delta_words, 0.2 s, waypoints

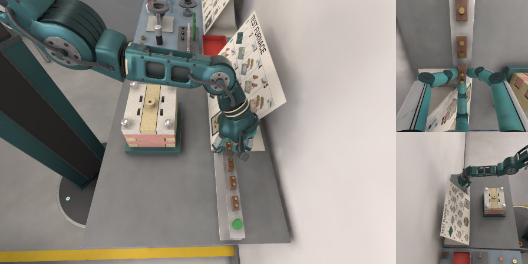R 117 497 270, 0 100 0, -88 0 48, 20, tips 0 -18 152, 16 10 152, -15 9 152. Base. Camera 605, 4 85 53, 100 -5 0

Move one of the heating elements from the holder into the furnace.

R right 0 close 17t500504499i495498498m505498498 B500500500
